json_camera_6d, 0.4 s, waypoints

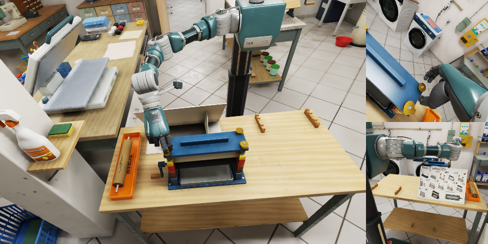R -61 75 671, 10 72 69, 25 65 -71, 43, tips 15 18 125, 24 76 125, 6 76 125, -10 41 66, -21 39 60. Base. Camera 1630, -10 -70 -71
{"arm": {"position": [-0.061, 0.075, 0.671], "rotation": [0.963, -0.246, 0.115, 0.252, 0.655, -0.713], "gripper": 0.043, "thumb": [0.015, 0.018, 0.125], "index": [0.024, 0.076, 0.125], "middle": [0.006, 0.076, 0.125], "ring": [-0.010, 0.041, 0.066], "little": [-0.021, 0.039, 0.060]}, "base": [0.000, 0.000, 0.000]}

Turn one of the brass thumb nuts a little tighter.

{"arm": {"position": [-0.060, 0.089, 0.671], "rotation": [0.738, -0.530, 0.417, 0.665, 0.468, -0.582], "gripper": 0.044, "thumb": [0.015, 0.017, 0.124], "index": [0.024, 0.076, 0.125], "middle": [0.006, 0.076, 0.125], "ring": [-0.010, 0.041, 0.065], "little": [-0.021, 0.039, 0.060]}, "base": [0.000, 0.000, -0.001]}
